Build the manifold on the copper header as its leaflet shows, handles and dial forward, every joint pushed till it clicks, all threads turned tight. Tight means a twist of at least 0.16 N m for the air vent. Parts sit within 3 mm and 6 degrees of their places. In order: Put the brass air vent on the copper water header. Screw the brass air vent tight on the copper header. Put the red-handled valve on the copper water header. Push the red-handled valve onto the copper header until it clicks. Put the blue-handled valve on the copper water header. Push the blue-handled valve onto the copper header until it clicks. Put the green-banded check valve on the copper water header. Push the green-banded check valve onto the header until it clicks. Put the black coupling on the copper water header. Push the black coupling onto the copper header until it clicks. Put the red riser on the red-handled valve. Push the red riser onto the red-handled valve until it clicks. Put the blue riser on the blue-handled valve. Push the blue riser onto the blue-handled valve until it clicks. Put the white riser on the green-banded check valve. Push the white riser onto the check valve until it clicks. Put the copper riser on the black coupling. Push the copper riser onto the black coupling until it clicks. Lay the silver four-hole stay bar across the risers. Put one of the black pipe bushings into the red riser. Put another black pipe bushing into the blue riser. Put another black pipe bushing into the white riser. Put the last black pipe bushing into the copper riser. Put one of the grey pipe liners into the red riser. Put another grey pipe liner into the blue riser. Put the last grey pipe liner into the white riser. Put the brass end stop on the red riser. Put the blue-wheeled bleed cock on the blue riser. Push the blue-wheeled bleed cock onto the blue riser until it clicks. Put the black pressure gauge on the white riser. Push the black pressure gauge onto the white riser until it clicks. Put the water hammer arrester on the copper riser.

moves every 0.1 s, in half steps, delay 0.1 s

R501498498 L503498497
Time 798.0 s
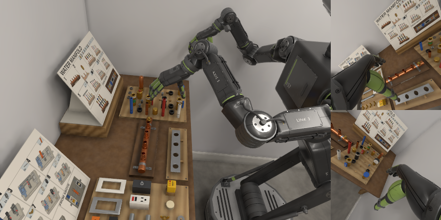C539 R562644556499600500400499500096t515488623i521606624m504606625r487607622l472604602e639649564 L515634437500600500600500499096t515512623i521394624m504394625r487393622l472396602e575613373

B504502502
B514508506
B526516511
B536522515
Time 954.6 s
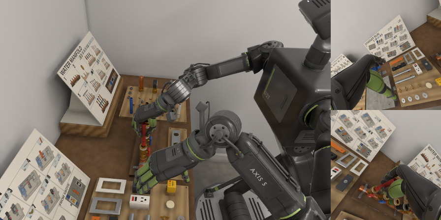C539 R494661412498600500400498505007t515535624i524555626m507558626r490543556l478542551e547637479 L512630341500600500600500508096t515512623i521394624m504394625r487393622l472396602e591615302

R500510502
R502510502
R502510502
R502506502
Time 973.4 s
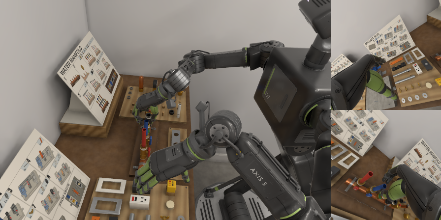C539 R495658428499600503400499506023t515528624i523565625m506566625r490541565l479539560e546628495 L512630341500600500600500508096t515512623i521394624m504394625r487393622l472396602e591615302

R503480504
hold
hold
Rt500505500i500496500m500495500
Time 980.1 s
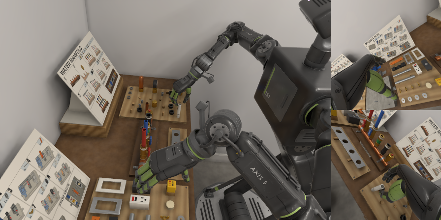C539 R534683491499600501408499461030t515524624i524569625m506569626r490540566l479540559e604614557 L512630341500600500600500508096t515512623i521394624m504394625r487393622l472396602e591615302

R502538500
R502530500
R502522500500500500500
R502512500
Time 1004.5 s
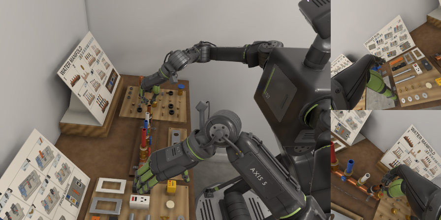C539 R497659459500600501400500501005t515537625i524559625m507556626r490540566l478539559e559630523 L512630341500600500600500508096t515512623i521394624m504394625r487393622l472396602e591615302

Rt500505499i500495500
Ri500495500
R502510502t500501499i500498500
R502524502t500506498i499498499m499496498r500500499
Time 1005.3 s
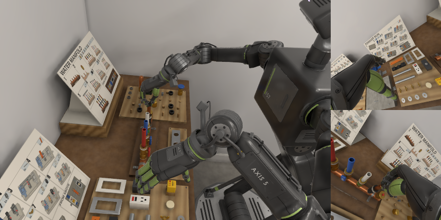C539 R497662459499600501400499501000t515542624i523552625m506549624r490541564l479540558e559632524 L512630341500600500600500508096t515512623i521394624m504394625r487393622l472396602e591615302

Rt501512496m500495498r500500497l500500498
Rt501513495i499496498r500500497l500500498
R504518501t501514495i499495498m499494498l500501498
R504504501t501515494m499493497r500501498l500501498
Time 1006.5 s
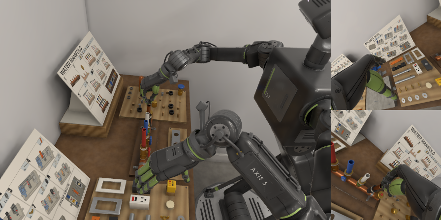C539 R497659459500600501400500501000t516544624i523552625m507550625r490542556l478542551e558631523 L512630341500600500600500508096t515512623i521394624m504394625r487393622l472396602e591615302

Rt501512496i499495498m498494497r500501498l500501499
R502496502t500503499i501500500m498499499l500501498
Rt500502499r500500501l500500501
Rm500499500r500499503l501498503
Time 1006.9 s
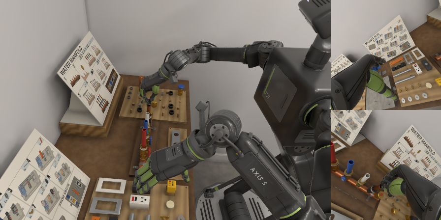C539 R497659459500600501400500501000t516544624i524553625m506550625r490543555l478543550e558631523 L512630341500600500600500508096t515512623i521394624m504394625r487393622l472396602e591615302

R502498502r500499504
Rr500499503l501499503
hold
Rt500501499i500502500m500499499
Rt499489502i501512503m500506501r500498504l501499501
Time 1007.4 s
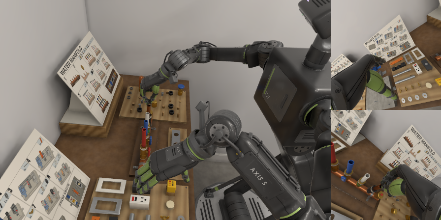C539 R497659459500600501400500501000t516543624i524553625m506550626r490542559l479541554e558631523 L512630341500600500600500508096t515512623i521394624m504394625r487393622l472396602e591615302

Rt499471504i502529504m500527505r500498527l503495512
Rt500459502i500541501m500540504r497521554l501503538
Rt501462498i497532498m498545498r496553555l495535551
Rt500473496i496519497r497560532l493567533
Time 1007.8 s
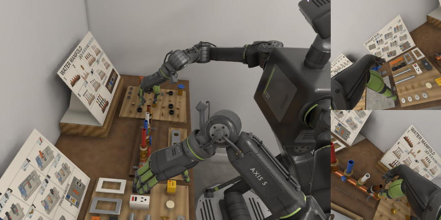C539 R497659459500600501400500501048t515517628i526583629m506576630r490540591l479534572e558631523 L512630341500600500600500508096t515512623i521394624m504394625r487393622l472396602e591615302

Rt499484496i497512496r500542507l494554510
Rm499505498r501518499
Rr501509498l499510495
hold
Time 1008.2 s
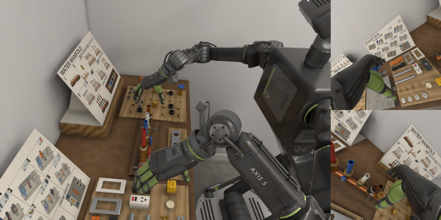C539 R497659459500600501400500501096t515489623i521601626m504605626r487602623l473598606e558631523 L512630341500600500600500508096t515512623i521394624m504394625r487393622l472396602e591615302

Rr500503499
Rl499502499
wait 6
Ri500504499
hold
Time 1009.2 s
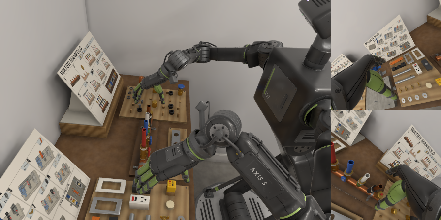C539 R497659459500600501400500501096t515488623i521602625m504606625r488607621l472605602e558631523 L512630341500600500600500508096t515512623i521394624m504394625r487393622l472396602e591615302

hold
R502490502
R502478502
R511462494e489478494
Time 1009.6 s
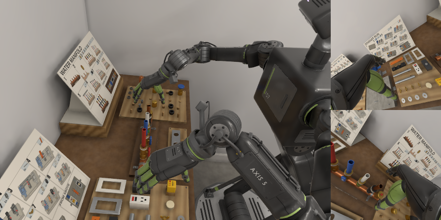C539 R497658459500600501400500501096t515488623i521606624m504606625r488607622l472605602e558630523 L512630341500600500600500508096t515512623i521394624m504394625r487393622l472396602e591615302

R525450483t500501501i500498501m500499500r500499500l500499501
R546466466500502500500t500518502i500485501m500488500r500488500l501491505
R565496448t500517502i500489501m500488500r500488500
R576522440500502500500i500489499m500488500r500488500l501490504
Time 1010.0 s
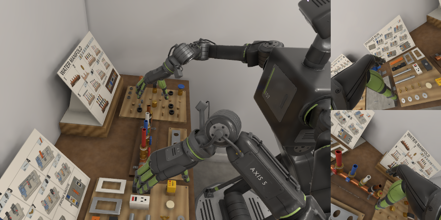C539 R500650456500600501400500501096t515489623i521604625m504605625r488606622l472603603e556627521 L512630341500600500600500508096t515512623i521394624m504394625r487393622l472396602e591615302

R578532439500504500500t500509499i500490499m500488500r500488500l500489503
R574544442t500503499i500495500m500489500r500489500l500495502
R569554447500502500500t500505500i500494500m500495500r500495500l499498500
R560568455500502500500t500502500i500498500m500501500r500497500l499499499
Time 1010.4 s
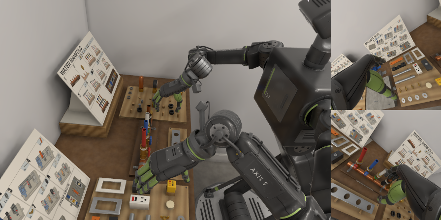C539 R516656443500600501400500503064t515508624i521586625m504587625r488588622l473586610e553633512 L512630341500600500600500508096t515512623i521394624m504394625r487393622l472396602e591615302

R548582464500502500500t501507500i500495500m501500500e509544472
R532592475t501500500i500499500m500499500e517544484
R520598486t500506500i500495500m500496500e524544497
R511594496t500498500i500501500m500498500e525538503
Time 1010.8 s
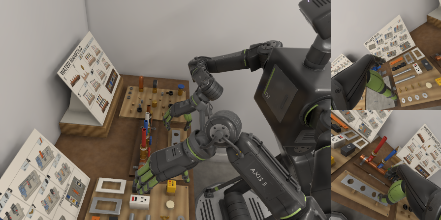C539 R528675433499600502400499505055t515513624i521582625m504584625r488583622l472584609e555643506 L512630341500600500600500508096t515512623i521394624m504394625r487393622l472396602e591615302

R506580501i500501500m500499500
R502562502
R500542502
R500522502
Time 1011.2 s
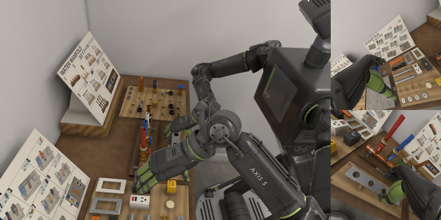C539 R529693432500600502400500504055t515512624i521582625m504582625r488583622l472584609e560650507 L512630341500600500600500508096t515512623i521394624m504394625r487393622l472396602e591615302

R502508502
hold
hold
hold
R500512502498502500500
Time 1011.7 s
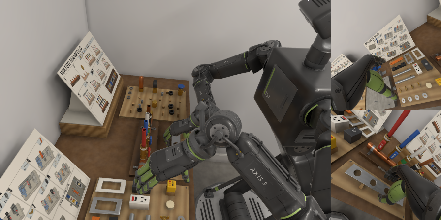C539 R529697432500600502400500504056t515512624i521582625m504582625r488583622l472584609e561652507 L512630341500600500600500508096t515512623i521394624m504394625r487393622l472396602e591615302

R500526502
R502532502
R502528502
R502518502
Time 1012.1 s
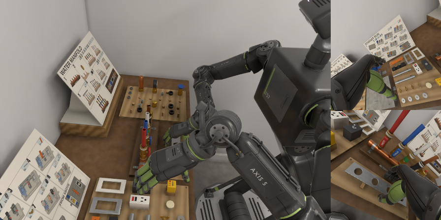C539 R529701432500600501400500505056t515511624i521582625m504582625r488583622l472584609e563654507 L512630341500600500600500508096t515512623i521394624m504394625r487393622l472396602e591615302

R502506502
hold
Rt500506500i500494500m500494500r500494500l500494500
Rt500502500i500499500m500499500
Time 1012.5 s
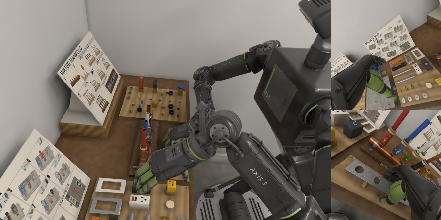C539 R529704432500600501400500505055t515512624i521582625m504582625r488583622l472584609e564655507 L512630341500600500600500508096t515512623i521394624m504394625r487393622l472396602e591615302

Rt500509500i500496500m500498500r500494500l500495500
Rt500504500i500495500m500495500r500495500l500495500
Rt500504500i500495500m500495500r500495500l500495500
Rt500503500i500495500m500495500
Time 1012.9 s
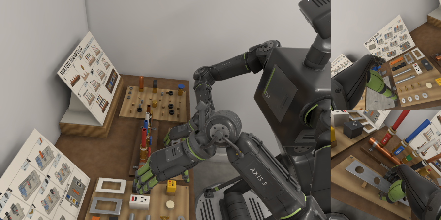C539 R529704432499600501400499505042t515519624i521576625m504577625r488575622l472576609e564655507 L512630341500600500600500508096t515512623i521394624m504394625r487393622l472396602e591615302

Rt500502500i500499500m500499500
Rt500510498i500495499m500497499r500496500l500497500
Rt501517496i500492498m500496498r500497499
Rt501519495i499491498r500497499
Rt501519495i499490498m500495499r500496499l500498500
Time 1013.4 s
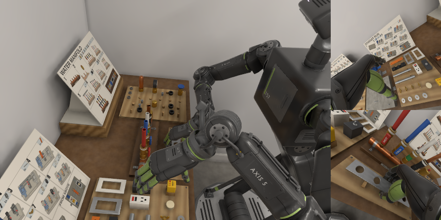C539 R529704432500600501400499505036t516522624i521573625m504573625r488572622l472572609e564655507 L512630341500600500600500508096t515512623i521394624m504394625r487393622l472396602e591615302

Rt500518496i500489498r500497499
hold
hold
R502484502
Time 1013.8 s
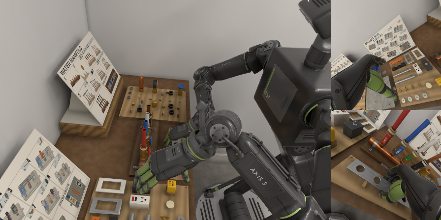C539 R529704432499600501400499505035t516523624i521573625m504573625r487572621l472570609e564655507 L512630341500600500600500508096t515512623i521394624m504394625r487393622l472396602e591615302

R500470502e488484500
R500448502e482476502
R502430502e480474500
R503412504e477470497
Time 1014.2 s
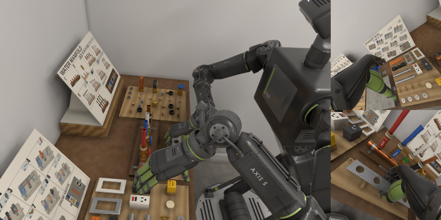C539 R529698432499600501400499505035t516522624i521572625m504573625r487572621l472570609e561652507 L512630341500600500600500508096t515512623i521394624m504394625r487393622l472396602e591615302

R501400504e472464493
R496396503t500517496i499491498r501498500e469460490
R488398502e469456488
R472400504t499516496e466438493
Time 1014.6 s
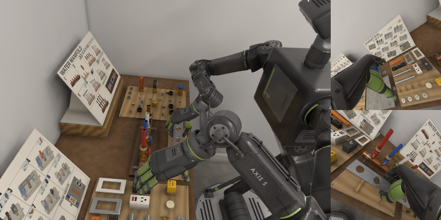C539 R529678432499600500400499505035t516522624i521572625m504573625r487572621l472570609e556644506 L512630341500600500600500508096t515512623i521394624m504394625r487393622l472396602e591615302

R456408507e462410504
R437420511t500517496i500490498e469408510
R423434511500498500500e482436504
R416444511500498500500e489460498
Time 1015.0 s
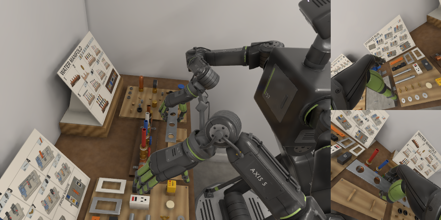C539 R519658433500600500400500506035t515522624i521572625m504573625r488572622l472570609e549628506 L512630341500600500600500508096t515512623i521394624m504394625r487393622l472396602e591615302

R412454510e490468492
R422470508e492478491
R436488507e494488491
R464508505
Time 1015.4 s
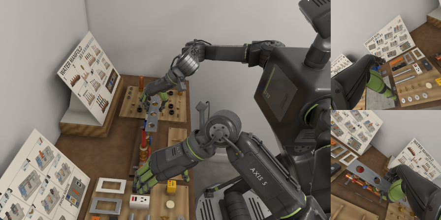C539 R502649435500600500400500505035t515522624i521572625m504573625r488572622l472570609e547620505 L512630341500600500600500508096t515512623i521394624m504394625r487393622l472396602e591615302

R487518505
R499514504
hold
hold
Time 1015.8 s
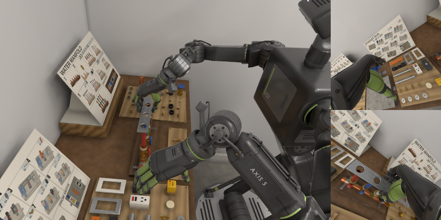C539 R495651435500600500400500505035t515522624i521572625m504573625r488572622l472570609e546621504 L512630341500600500600500508096t515512623i521394624m504394625r487393622l472396602e591615302

R502498502
hold
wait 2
R505506503498498500500
R505514503496496501500
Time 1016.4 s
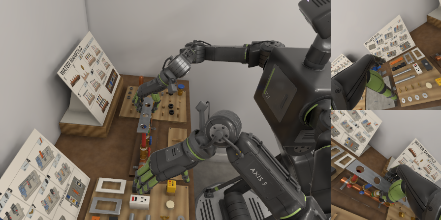C539 R495651436500600500400500505035t515522624i521572625m504573625r488572622l472570609e547621504 L512630341500600500600500508096t515512623i521394624m504394625r487393622l472396602e591615302

R503522504498496500500
R502528502
R502532502
R502532502
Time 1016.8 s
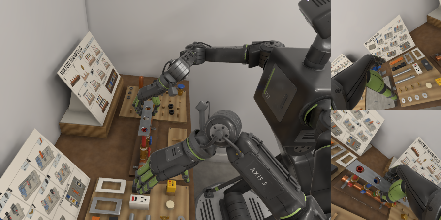C539 R495657436500600499400500502035t515522624i521572625m504573625r488572622l472570609e548624506 L512630341500600500600500508096t515512623i521394624m504394625r487393622l472396602e591615302

R503532504
R503532504498500500500
R502538502
R502544502
